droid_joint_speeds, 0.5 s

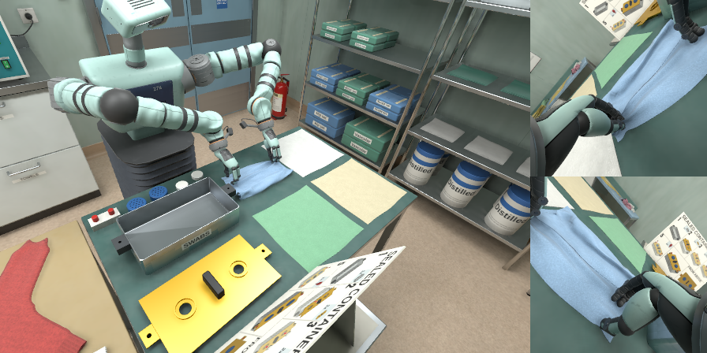R joints 119 17 -102 94 -140 83 -91, 495 109 856, 2 0 -100, 100 0 2, 29, tips 13 14 105, 18 56 105, 4 56 105. L joints 97 95 -103 130 58 -55 95, 483 302 855, 2 -1 -100, -100 1 -2, 0, tips 14 -49 101, 18 -59 105, 4 -58 104. Torso joints 171. Base. Camera 1123 -320 1517, -56 52 -65, 64 76 6

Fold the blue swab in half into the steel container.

[0.00, 0.00, 0.00, 0.00, 0.00, 0.00, 0.01, 1.00, 0.009, 0.091, -0.040, -0.002, -0.056, -0.026, 0.000, -0.033, -0.013, 0.00, 0.00, 0.00, 0.01, 0.00, 0.00, 0.00, 1.00, 0.000, 0.000, 0.000, 0.000, 0.000, 0.000, 0.000, 0.000, 0.000, 0.000, 0.000, 0.000, 0.000]
